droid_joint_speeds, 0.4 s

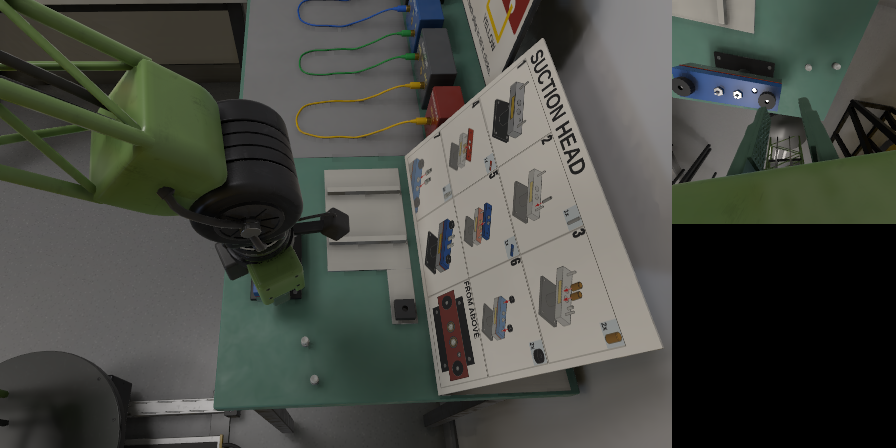R joints 5 23 113 0 44 165, 721 -53 135, 0 0 -100, 18 -98 0, 37. Torso joints 537. Base. Camera 726 -272 674, 16 45 -88, 95 -30 2

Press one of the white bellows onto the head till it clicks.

[0.25, 0.20, 0.01, 0.01, -0.22, -0.30, 0.64, 0.000, 0.000, 0.000, 0.000]
